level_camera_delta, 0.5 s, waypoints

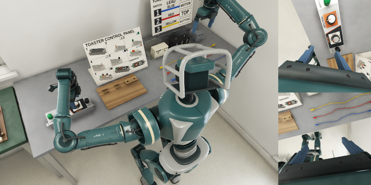R 376 585 936, 0 100 0, 86 0 51, 110. L -316 835 590, -1 100 1, -3 -1 100, 70. Base. Camera 1016, 3 78 62, 100 -4 0

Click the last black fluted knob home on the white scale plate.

R500500500 L505495490499500500500 B500500500
